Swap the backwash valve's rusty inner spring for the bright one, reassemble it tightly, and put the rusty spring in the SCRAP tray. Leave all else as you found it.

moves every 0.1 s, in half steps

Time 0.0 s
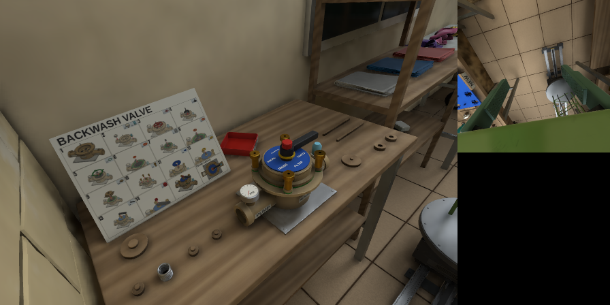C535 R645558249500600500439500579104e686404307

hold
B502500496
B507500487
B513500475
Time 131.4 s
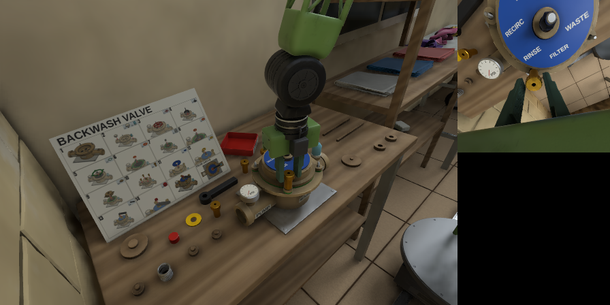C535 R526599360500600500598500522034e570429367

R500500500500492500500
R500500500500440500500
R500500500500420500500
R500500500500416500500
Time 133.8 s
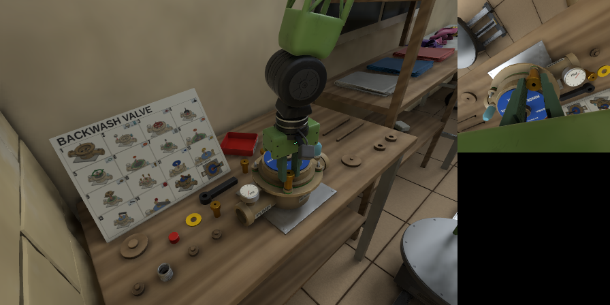C535 R526599360500600500411500454026e570429367

R500500500500418500500
R500500500500420500500
R500500500500420500500
R501500502500418500500
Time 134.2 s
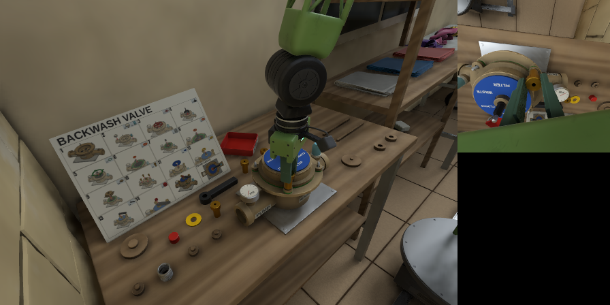C535 R526599360500600500454500411026e570429367

R501500502500418500500
R500500500500440500500
R500500500500472500500
hold
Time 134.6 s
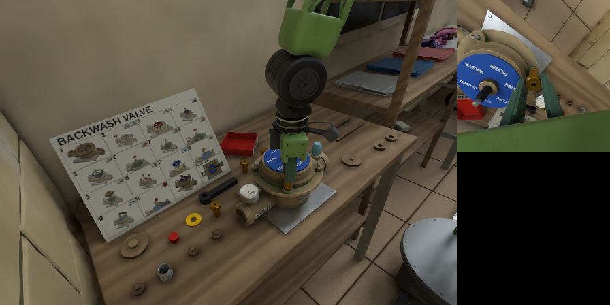C535 R526599360500600500496500400026e570429367

hold
R500502500500536500510
R500502500500570500508
R500500500500582500500
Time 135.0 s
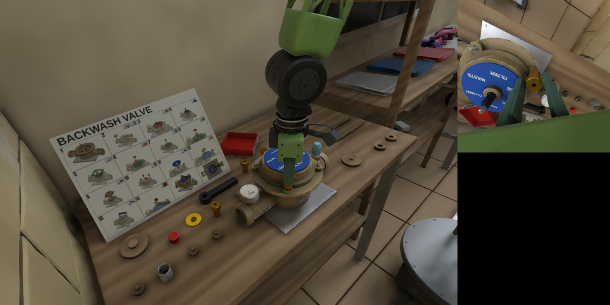C535 R526600360500600500471500404036e570429367

R500498500500582500500
R500500500500582500500
R498500501500582500500
R500500500500580500500
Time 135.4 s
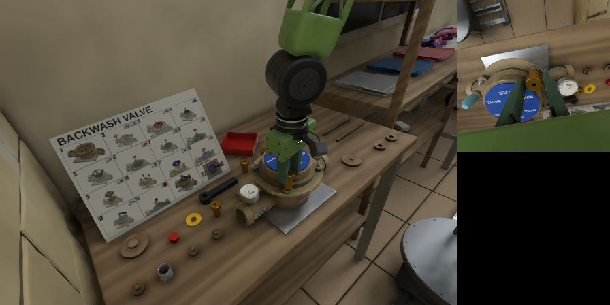C535 R526599360500600500420500440034e570429367

R500500500500580500500
R500500500500582500500
R500500500499582498500
R500500500500582500500
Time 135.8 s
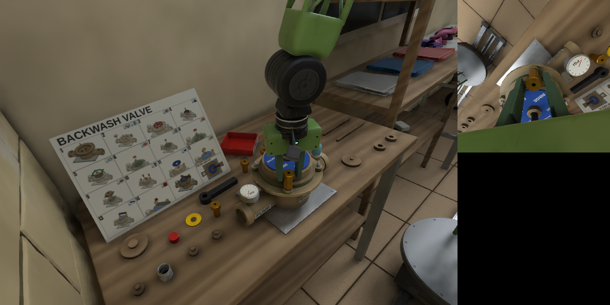C535 R526599360500600500400500497034e570429367

R500500500500582500500
R500500500500582500500
R500500500500582500500
R500500500500582500500
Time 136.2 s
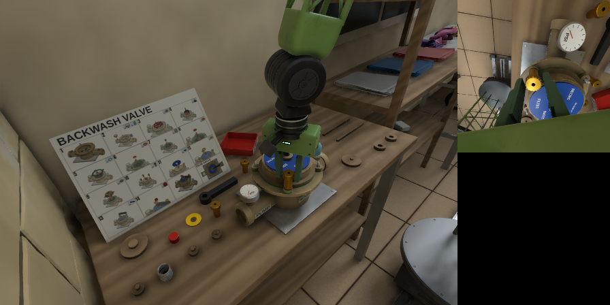C535 R526599360500600500417500556034e570429367

R500500500500580500500
R500500500500580500500
R500500500500582500500
R500500500500582500500
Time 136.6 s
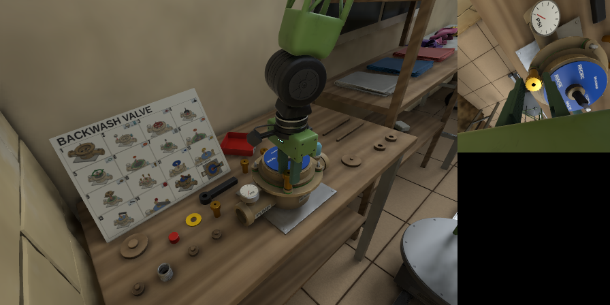C535 R526599360500600500465500594034e570429367

R500500500500582500500
R500500500500582500500
R500500500500582500500
R500500500500582500500
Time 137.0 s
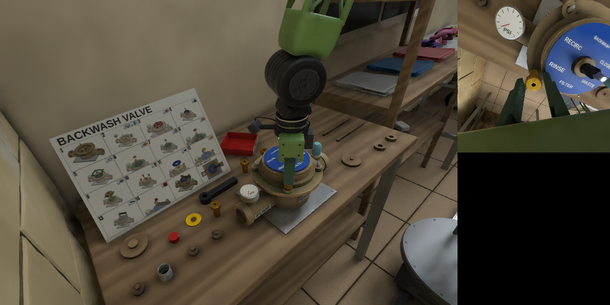C535 R526599360500600500526500597034e570429367

R500500500500582500500
R500500500500580500500
R500500500500580500500
R500500500500582500500
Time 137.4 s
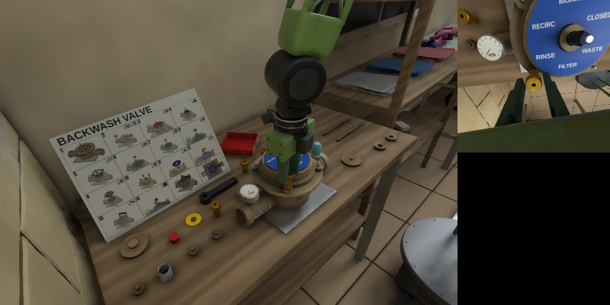C535 R526599360500600500577500564034e570429367

R500500500500582500500
R500500500500582500500
R500500500500582500500
R500500500500582500500
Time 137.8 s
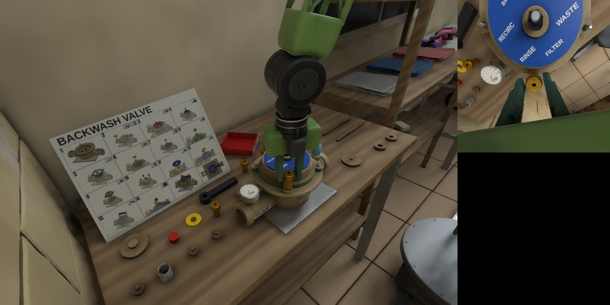C535 R526599360500600500600500507034e570429367

R500500500500580500487
R500500500500538500500
R500500500500472500500
R500500500500430500500
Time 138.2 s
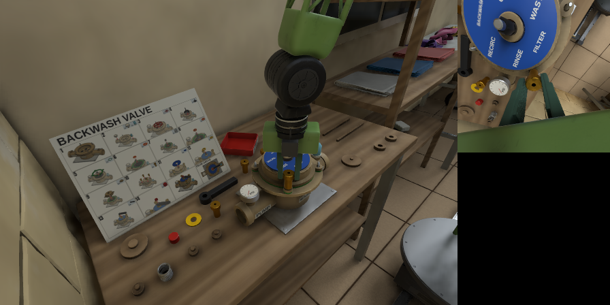C535 R526599360500600500599500484026e570429367

R500500500500418500500
R500500500500418500492
R500500500500418500500
R500498500500418500500
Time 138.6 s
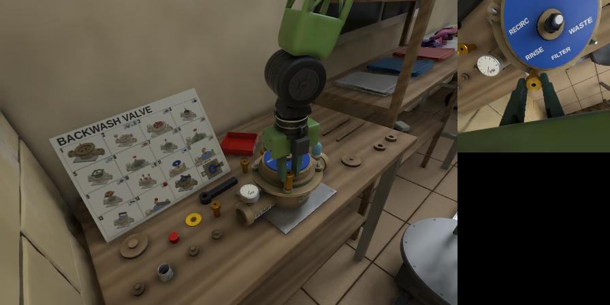C535 R526599360500600500590500544026e570429367

R500498500500418500500
R500498500500418500500
R500498500500418500500
R500498500500420500500
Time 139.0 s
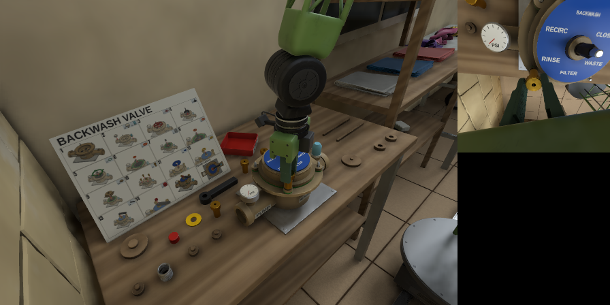C535 R526599360500600500547500588026e570429367

R500498500500420500500
R500498500500418500500
R500498500500418500500
R500498500500418500500
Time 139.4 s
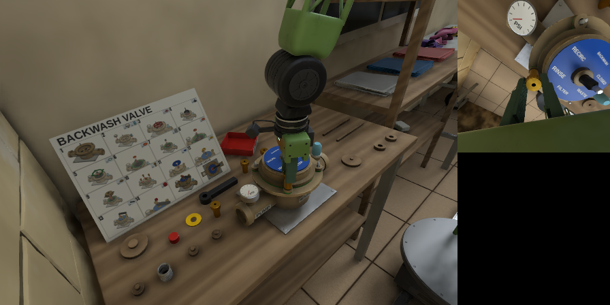C535 R526599360500600500488500599026e570429367

R500498500500418500500
R500498500500418500500
R500496500500418500500
R500496500500418500500
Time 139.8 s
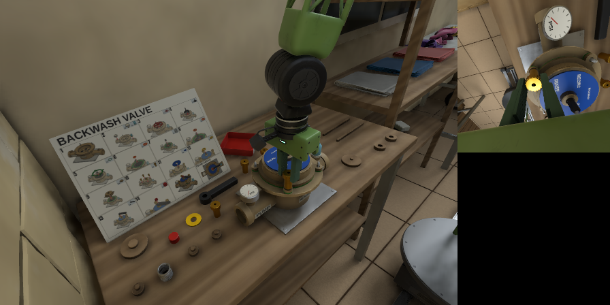C535 R526599360500600500432500574026e570429367

R500496500500418500500
R500496500500418500500
R500496500500418500500
R501496502500418500500
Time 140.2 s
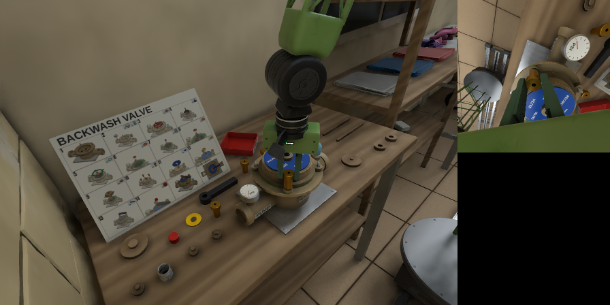C535 R526599360500600500402500520026e570429367

R501496502500418500500
R500496500500418500500
R500496500500418500500
R500496500500418500500
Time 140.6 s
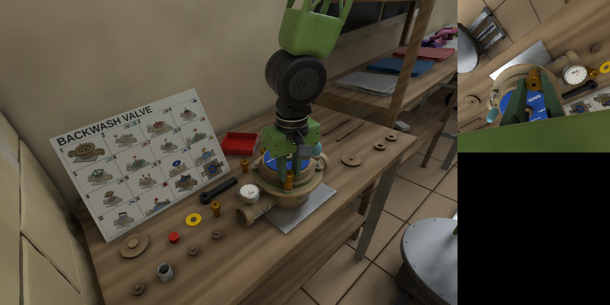C535 R526599360500600500409500459026e570429367

R501496502500420500500
R500498500500420500500
R500500500500418500500
R500500500500418500500
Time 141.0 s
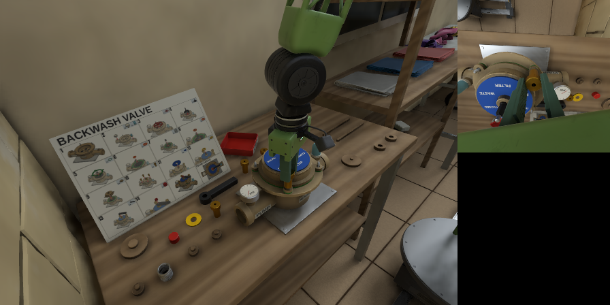C535 R526599360500600500449500414026e571429367

R500498500500418500500
R500498500500428500500
R500498500500460500500
R500500500500488500500
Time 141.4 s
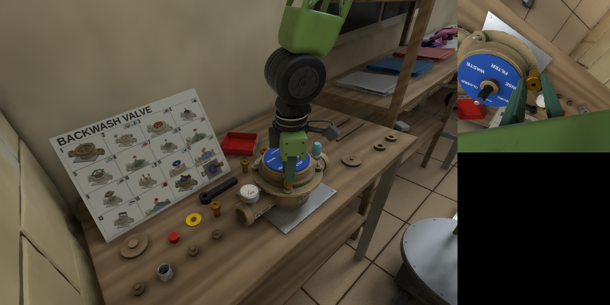C535 R526599360500600500495500400026e571429367

hold
hold
R500490500
R500480500500504500500
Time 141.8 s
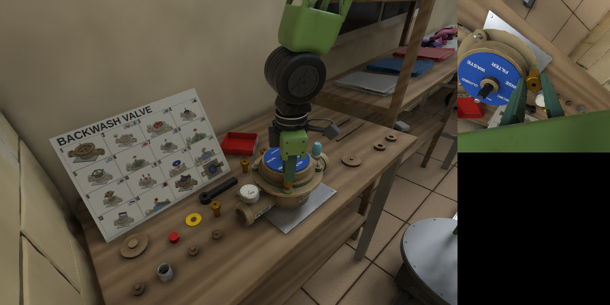C535 R526597360500600500495500400026e571428367

R499478498500524500500
R495486494500546500500
R489496490500564500500
R484502485502574499500
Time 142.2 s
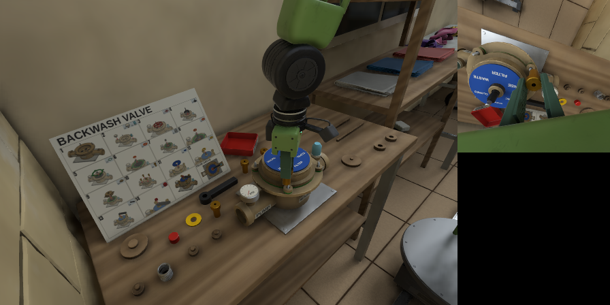C535 R525595358500600500458500409026e572426367

R482510480500578500500
R477516473500580500500
R474522472500578500500
R471526471500576500500
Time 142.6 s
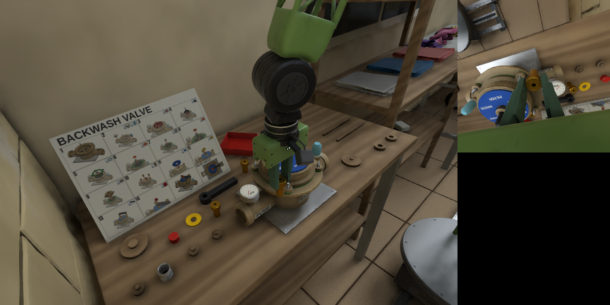C535 R519599353500600500415500448026e570431363

R471530471500578500500
R471532469500578500500
R472532469501578502500
R471534471501580502500
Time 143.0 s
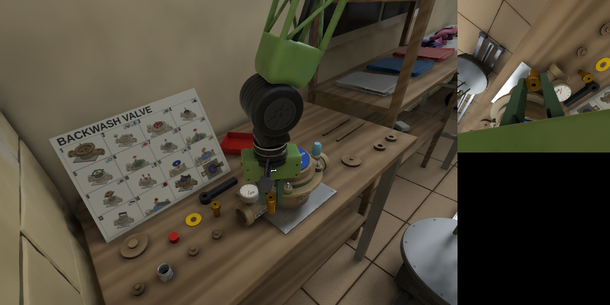C535 R513606346500600500400500505026e566439358

R471534471500580500500
R474538472498580501500
R475536474499580503500
R475536474500580500500
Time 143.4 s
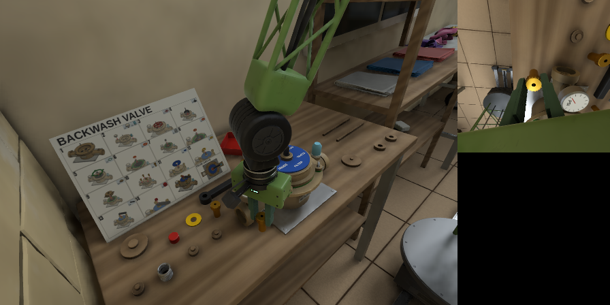C535 R507614340500600500421500561026e562449354

R478536477500580500500
R482538480500578500500
R487530486500570500500
R492528493500558500500
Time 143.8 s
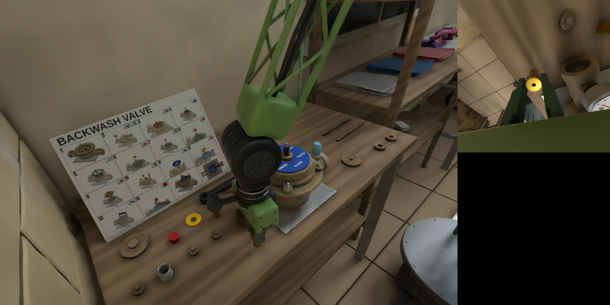C535 R504622336501600500465500594026e559457351

R495524498501536502500
R497522499
R500516500
R502508499500500500510
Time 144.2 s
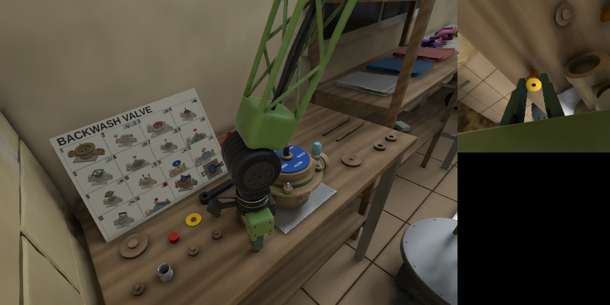C535 R503626336500600500475500597026e558462350

hold
hold
hold
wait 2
R500482500
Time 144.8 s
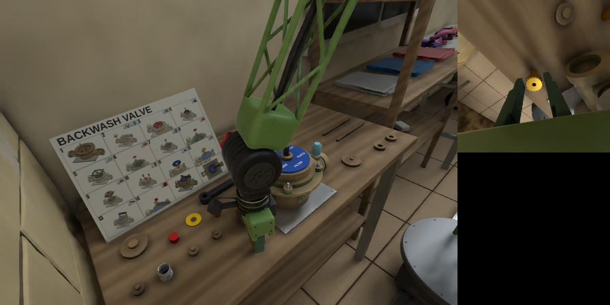C535 R504626336500600500475500597036e558462350

R501460502500498500505
R502430504500496500500
R503408507500492500500
R508390516500488500500
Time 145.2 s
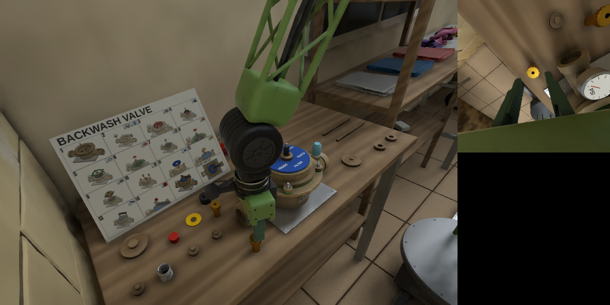C535 R504612337500600500472500596041e562450352

R513386525499486498500
R518388536499486498500
R528394547500486500500
R536404558500486500500
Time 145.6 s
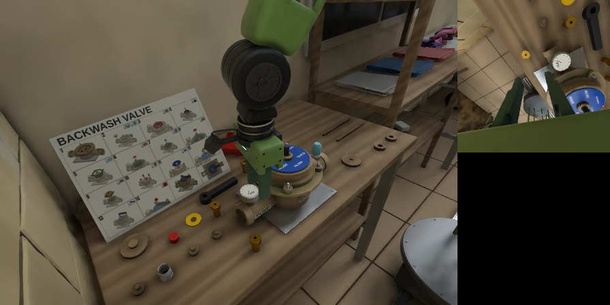C535 R508588344499600500462500592041e572429359

R541414569499486498500
R546434582499486498500
R553454592502486499500
R554486594502486499500
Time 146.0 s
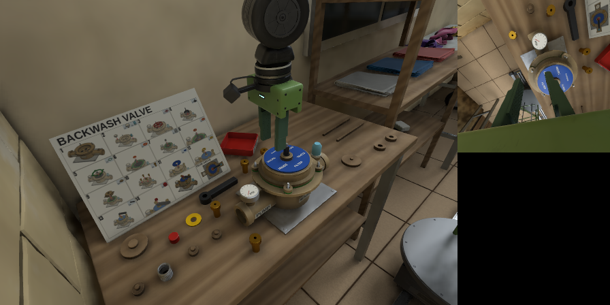C535 R518573362500600500452500588041e581413371

R550518589500486500500
R542558577499486498500
R534586559502488499500
R520598535502488499500
